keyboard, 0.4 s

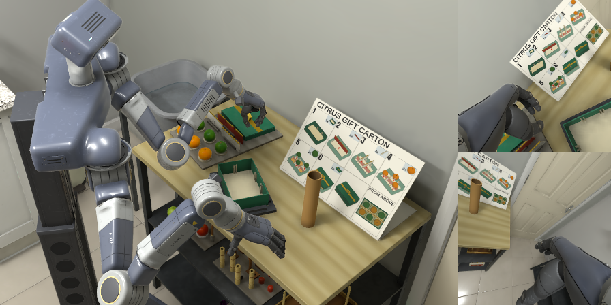R 68 1094 914, 0 100 0, 99 0 15, 96, tips 15 -12 123, 21 106 124, 4 106 125, -13 107 122, -28 104 102. L 89 1216 1581, 0 100 0, -94 0 -34, 17, tips 15 -30 125, 24 -61 126, 6 -63 126, -10 -40 66, -21 -39 59. Base. Camera 2335, 0 65 76, 100 0 0

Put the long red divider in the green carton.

L> a28 f40 w79 q4 x12 thumb 0 -5 -1 index 0 1 -1 middle 0 2 -1 ring -1 0 -1 little 0 -1 0
